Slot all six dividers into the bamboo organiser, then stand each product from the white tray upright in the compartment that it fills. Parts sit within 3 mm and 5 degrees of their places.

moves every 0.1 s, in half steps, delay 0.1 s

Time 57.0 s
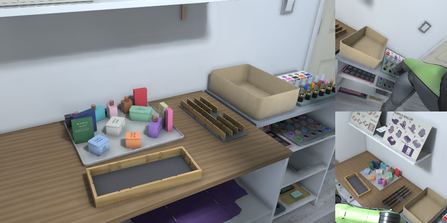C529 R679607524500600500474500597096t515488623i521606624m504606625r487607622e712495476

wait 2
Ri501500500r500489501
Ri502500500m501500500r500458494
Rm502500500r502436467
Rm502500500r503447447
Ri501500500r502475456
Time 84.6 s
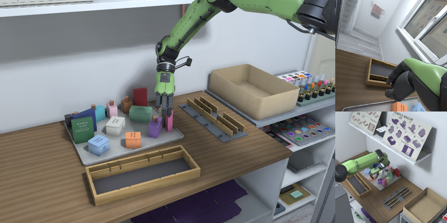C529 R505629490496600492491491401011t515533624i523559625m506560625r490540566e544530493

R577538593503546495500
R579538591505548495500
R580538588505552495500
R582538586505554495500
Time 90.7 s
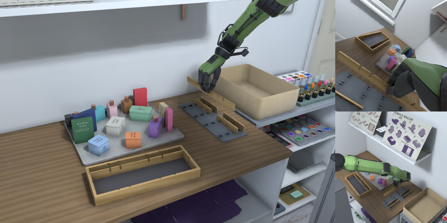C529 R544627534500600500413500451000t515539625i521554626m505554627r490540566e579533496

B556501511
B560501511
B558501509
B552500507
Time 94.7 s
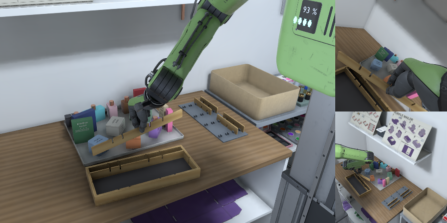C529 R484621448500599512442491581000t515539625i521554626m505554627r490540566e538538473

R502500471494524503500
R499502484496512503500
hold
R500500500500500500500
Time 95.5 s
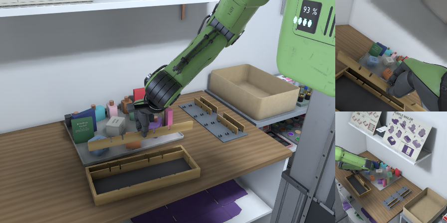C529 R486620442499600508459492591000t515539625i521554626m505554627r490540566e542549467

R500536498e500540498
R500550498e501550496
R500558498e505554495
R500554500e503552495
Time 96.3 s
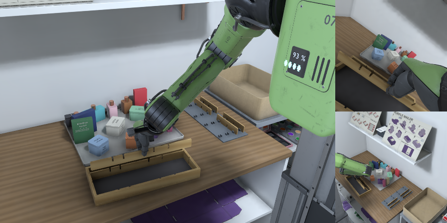C529 R485639442499600507459493591000t515539625i521554626m505554627r490540566e543566467

R502540498e498544500
R500526500e496534503
R500510500
R500502500500500500500
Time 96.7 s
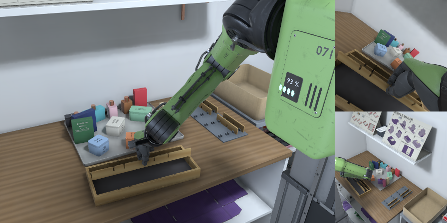C529 R485647442499600508459492591000t515539625i521554626m505554627r490540566e542575467

hold
hold
hold
hold
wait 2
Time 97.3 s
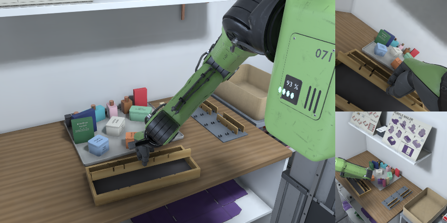C529 R485647442499600508459492591000t515539625i521554626m505554627r490540566e542575467

hold
hold
R498496498500498500500
R495494497
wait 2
R500498500500502500500
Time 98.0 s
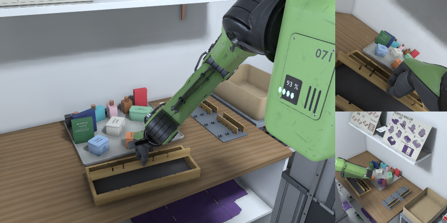C529 R485646442499600508458492591000t515539625i521554626m505554627r490540566e542575467

hold
hold
R502500500500500500500
hold
hold
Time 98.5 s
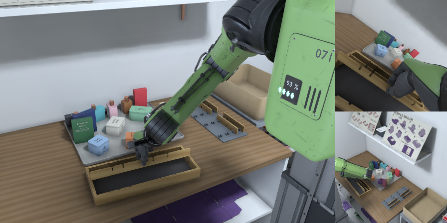C529 R485646442498600508459492591000t515539625i521554626m505554627r490540566e542575467

R500500500
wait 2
R500498500500498500500
R500496500
hold
R500498500500502500500
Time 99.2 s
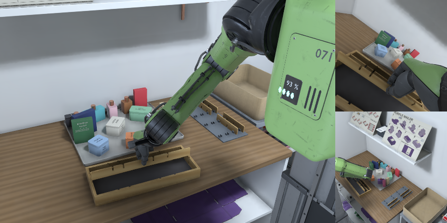C529 R485646442498600508458492591000t515539625i521554626m505554627r490540566e542575468

hold
hold
R500500500500500500500
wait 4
R500500500
R500506500e500508500
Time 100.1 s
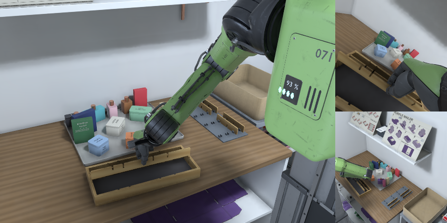C529 R485646442498600509459491591000t515539625i521554626m505554627r490540566e542575468

R500518500e500520500
R500524500e500526500
R500516498e500518500
hold
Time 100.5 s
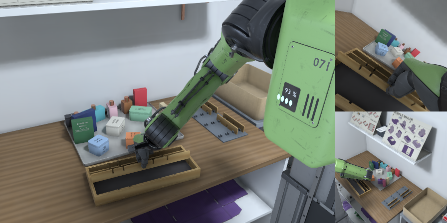C529 R485649442498600509459491591000t515539625i521554626m505554627r490540566e542578468

hold
hold
hold
R500502500
R500512500e500512500
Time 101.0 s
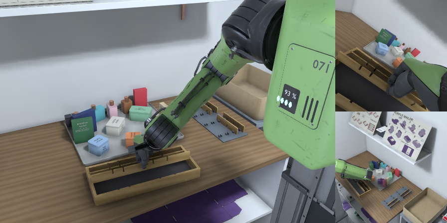C529 R485650442498600509459491591000t515539625i521554626m505554627r490540566e542579467

R500526500e498526500
R500534500e498536500
R500528500e498530500
R500514500e498518500
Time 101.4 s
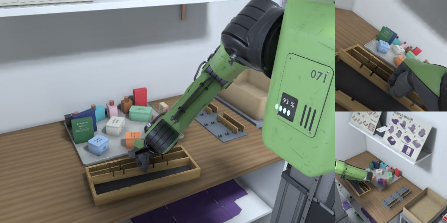C529 R485654442498600509459491591000t514539625i521554626m505554627r490540566e542583467

hold
hold
hold
hold
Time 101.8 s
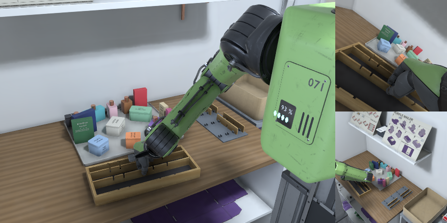C529 R485656442498600509459491591000t514539625i521554626m505554627r490540566e542585468

Rt499492500i500507501m500507501
Rt498487499m500508500
Rt499488499i499507501
Rt499495500i500503500m500503499
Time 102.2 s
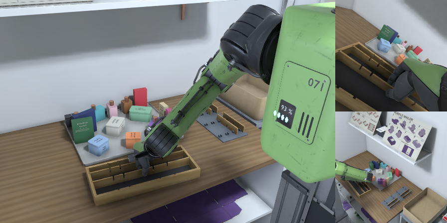C529 R485656442498600509459491591014t513531624i521560627m505560627r490540566e542585468

Rt500503500i500500499m500500499
Rt500506501
Rt500505500m499499499
Rt500503500
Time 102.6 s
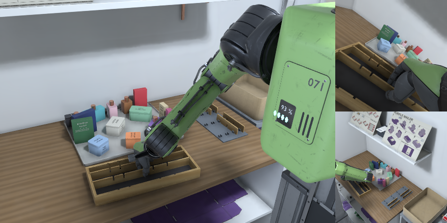C529 R485656442498600509459491591014t513532624i521561626m505561626r490540566e542585468

hold
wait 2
R500496500
R500484500e500484500
R500466500e500466500
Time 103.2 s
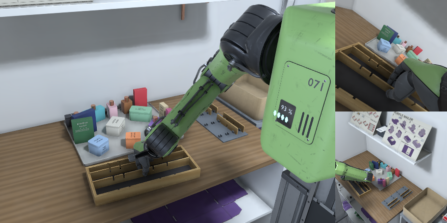C529 R485655442498600509459491591012t513534624i521561626m504561625r490540566e542585468

R500452500e500454500
R500444500e496450503
R500444500e496448503
R500448500e496450503
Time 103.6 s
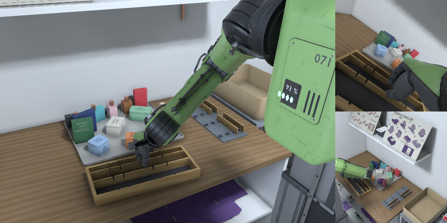C529 R485645442498600509459491591012t513534624i521561626m504561625r490540566e541576468

R500452502e498454500
R500462502e502458498
R500478500e504472497
hold
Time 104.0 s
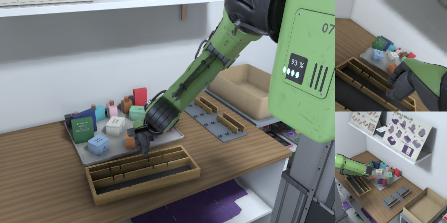C529 R485636442498600509459491591012t513534624i521561626m504561625r490540566e542566468

hold
hold
R500498500
hold
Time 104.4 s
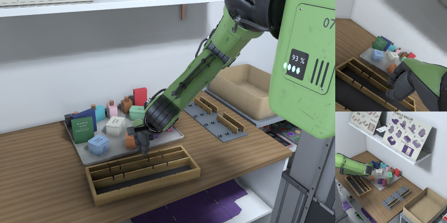C529 R485636442498600508459491591012t513534624i521561626m504561625r490540566e542565468

B496500498
B484500493
B469500486
B455501479
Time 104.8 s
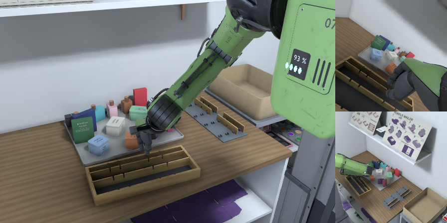C529 R488636444499600509460491591012t513534624i521561626m504561625r490540566e544565469

B446501475
B444501475
B449501478
B460501481
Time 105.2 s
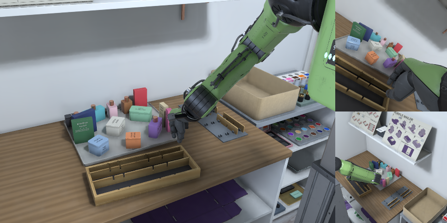C529 R515636461499600509466491594012t513534624i521561626m504561625r490540566e570565481

B475501489
B490500496
hold
hold
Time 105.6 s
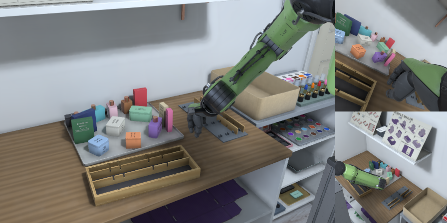C529 R526636467499600509469491595012t513534624i521561626m504561625r490540566e585565487

hold
hold
hold
hold
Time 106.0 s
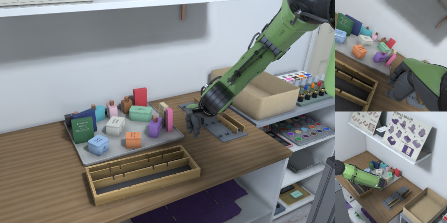C529 R525636467499600509469491595012t513534624i521561626m504561625r490540566e584565486

hold
R508494509504498499500t502500500i503499500m502499500
R516490521506492499500
R508498531506476497500
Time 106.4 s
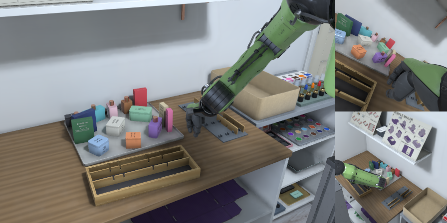C529 R526635468499599510468490594011t514534624i522560626m505560625r490540566e584564487

R490510534501460494500m501500500
R475522527496450491500
R465532519491446487500
R464536513491446487500
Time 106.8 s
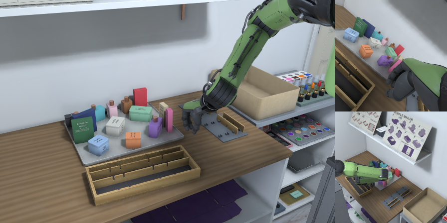C529 R523638474501600510441493581011t515534624i524560626m506560625r490540566e578550495

R468534512489446488500
R470532512487446488500
R474532513487446488500
R479530516487446488500
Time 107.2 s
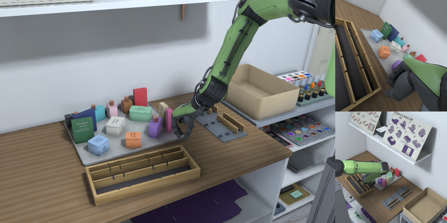C529 R517645477508600504414505551011t515534624i524560626m506560625r490540566e570541497

R485526517487446488500
R492520520488448490500
R498514523488448490500
R504510530486450492500
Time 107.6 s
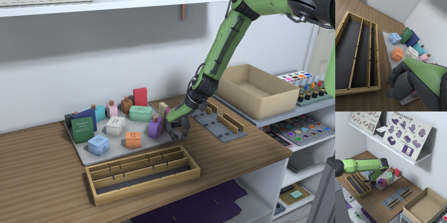C529 R515650481516599501402516514011t515534624i524560626m506560625r490540566e565536498

R510506533485452495500
R519500537485454495500
R526492540485456497500
R529486543484460501500
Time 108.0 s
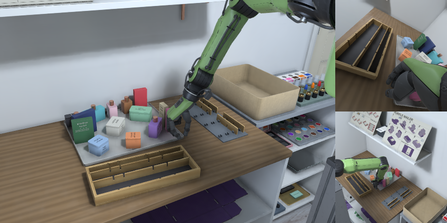C529 R518651489521598497405520478011t515534624i524560626m506560625r490540566e563534498

R534482546482462503500
R545478552483466505500
R556474556483468507500
R573472561483474509500
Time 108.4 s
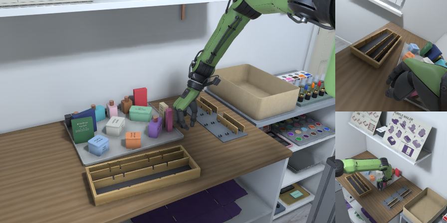C529 R525647500519598491414512451011t515534624i524560626m506560625r490540566e565535498

R590472562486482511500
R604476561490490510500
R609480558493498507500
R606488553499508504500
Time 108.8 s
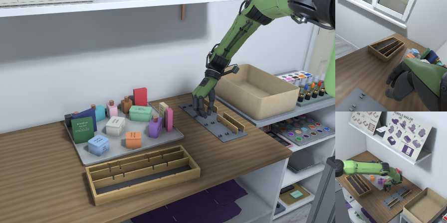C529 R544642513513598484420501440011t515534624i524560626m506560625r490540566e575540498

R595496547502514502500
R569504538504516501500
R540512527504516501500
R515510513502510502500
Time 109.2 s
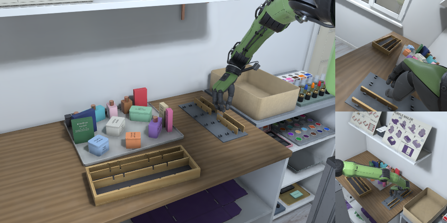C529 R562641523509598485414500449011t515534624i524560626m506560625r490540566e586544496

R503504506500504500500
hold
hold
hold
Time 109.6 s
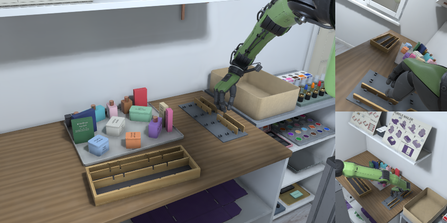C529 R563642524508598485413500452011t515534624i524560626m506560625r490540566e587547495

hold
R500500500
R500498502
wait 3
R500504500
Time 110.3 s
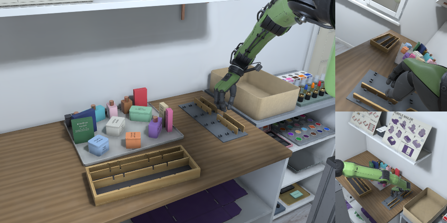C529 R563642524508598485413500452011t515534624i524560626m506560625r490540566e587547495

R500518500e500518500
R502536500e500534500
R502548500e502544500
R500552502e502548500
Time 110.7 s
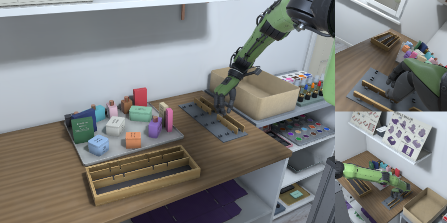C529 R563647524508598485413500451011t515534624i524560626m506560625r490540566e587551495

R498548502e500546500
R500538500e498540500
R500520500500498500500e498522500
hold
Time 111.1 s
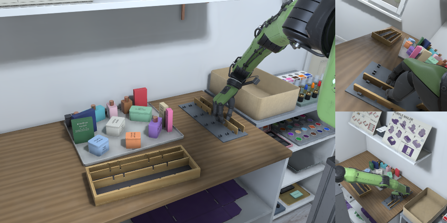C529 R563657524508598485413500451011t515534624i524560626m506560625r490540566e587561495

hold
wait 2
Rt500501500i499499500m499499500
Rt501505500i497495499m498495500
hold
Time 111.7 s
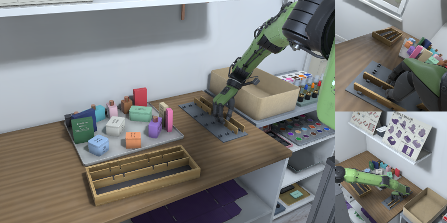C529 R563657524508599485413500451011t515534624i524560626m506560625r490540566e587561495

Rm499496500
Rt500502500i500498500
Rt500503500
Rt500504500i500496500m500498500
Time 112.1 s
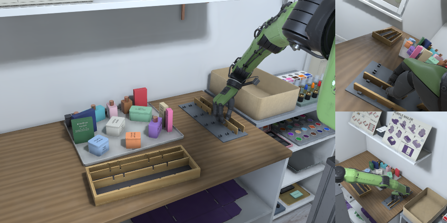C529 R563657524508599485413500451002t515538625i521555625m504555626r490540566e587561495

Rt500505499i500496500m499498499
Ri500495499m499497498
Rt499506498m499497498
Rt499506497i499498499m500497498
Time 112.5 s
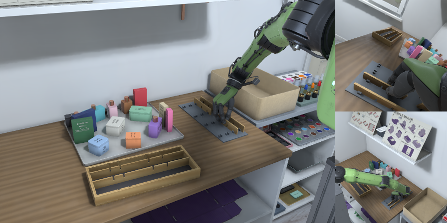C529 R563657524508599485413500451001t515538625i521554626m503554625r490540566e587561495

Rt499507496i499501499
Rt500508496i498504500m502497499
R500490500e500490500
R500474500t499500501i501498499m501500500e500474500
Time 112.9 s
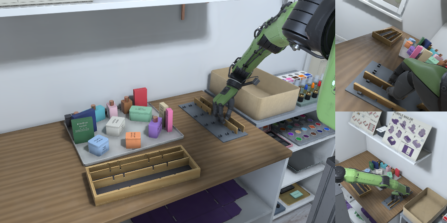C529 R563657524508599485413500451001t515540623i520557626m504555625r490540566e587561495

R500456498t499498502i501496499m500498500e500460500
R502450498t499497503m499497499e500454500
R502452498i501495499m499496499e500454500
R502462498t500502501i501495500e502460500
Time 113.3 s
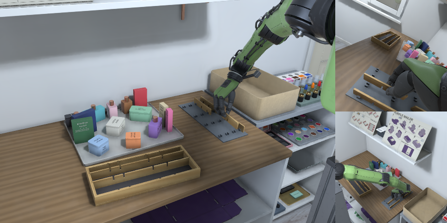C529 R563648524508598485413500451003t514537626i521554625m504554625r490540566e587554495

R500480498t501505499e502478500
Rt501504498i499498500m500500499
Rt498493499i498501499m501502499
Rt497491499i498507501m502503500
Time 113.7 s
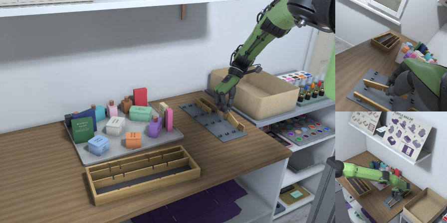C529 R563644524508599485413500451001t514536626i522552626m503553625r490540566e587549495

R500498500t498491498i497507501m502503501
Rt501504498i500504500m500501501
Rt502509499i501498499
Rt502510500i502496499m499499500
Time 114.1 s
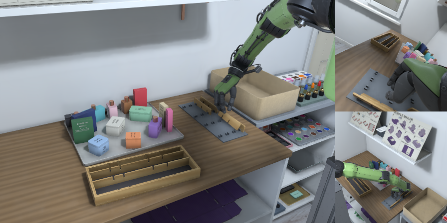C529 R563644524508599485413500451011t512531624i520558626m505556625r490540566e587549495

Rt501506500
R500498500t502499500i502501500m501501500
R496480523502500502500t501489500i503512500m502512500
R492456554507502505500t501481500i502518500m502519500
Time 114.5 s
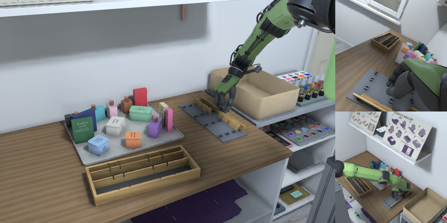C529 R563644525508599485413500451003t514537624i522555625m505556625r490540566e587549495

R489440569511502504500i501517500
R492434565511500504500
R494452542507500505500
hold
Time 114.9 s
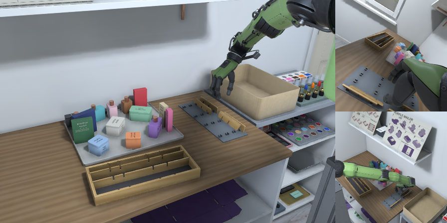C529 R561631538505600492413500451039t515520624i523574625m506574625r490540566e583549496

R500496502
hold
hold
R500506498
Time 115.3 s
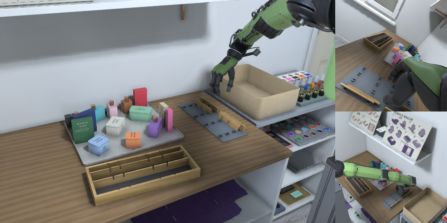C529 R561630539504600492412500452040t515519624i523574625m506574625r490540566e582549495

R500518498e500516500
R500534500e500534500
R500546502e500546500
R500556502e502548500
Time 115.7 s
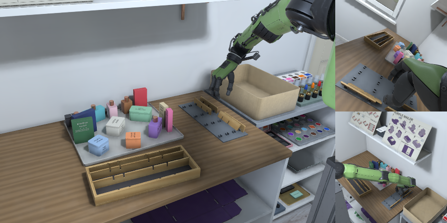C529 R561635539504600492412500452040t515519624i523574625m506574625r490540566e582553495

R500556502e502546500
R500550500e502546500
R500548500e500544500
R500548502e500544500
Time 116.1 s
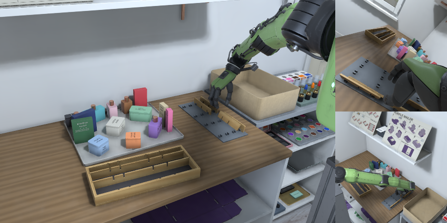C529 R561647539504600493412500452040t515519624i523574625m506574625r490540566e582563495

R500546502e500544500
R500540502e498544500
R498528502e496538501
hold
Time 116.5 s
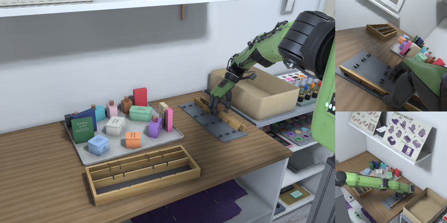C529 R561656539504600493412500452040t515519624i523574625m506574625r490540566e582573495

R500502500
hold
hold
hold
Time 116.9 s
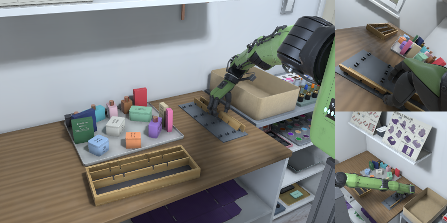C529 R561656539504600492412500452040t515519624i523574625m506574625r490540566e582576495

Rt501508500i498493500m498493500
Rt501515501i499493501m497493502
Rt501515501i499493501m497492502
Rt501514500i500493500m499492501
Rt501511499i499493500m500490499
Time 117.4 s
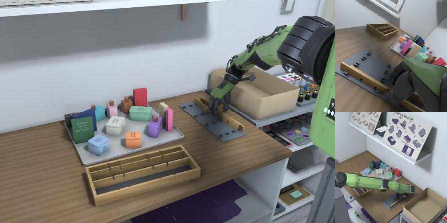C529 R561657539504600492412500452022t516530625i522568626m504568627r490540566e582576495

Rt501509498i499493500m501489498
Rt501503499i499493499
Rt500499500i499493499
Rt499497500m500495498
